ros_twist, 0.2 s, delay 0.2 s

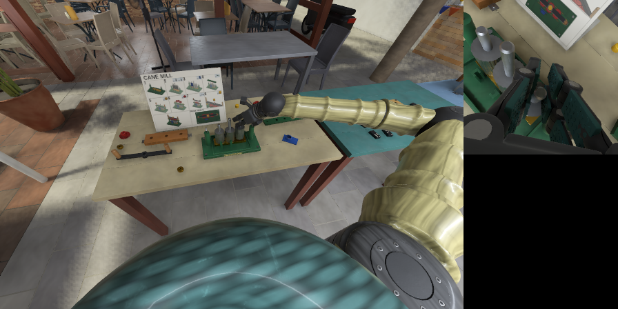R 701 -235 148, 62 33 -72, 48 -88 1, 13. Base. Head -17 51. Camera 124 -24 644, 60 -18 -78, -29 -96 0

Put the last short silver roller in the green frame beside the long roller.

twist: {linear: {x: -0.003, y: 0.001, z: -0.024}, angular: {x: 0.00, y: 0.00, z: 0.00}}
gripper: {position: 0.000}
cmd_vel: {linear: {x: 0.000, y: 0.000}, angular: {z: 0.00}}
head: {pan: 0.00, tilt: 0.00}
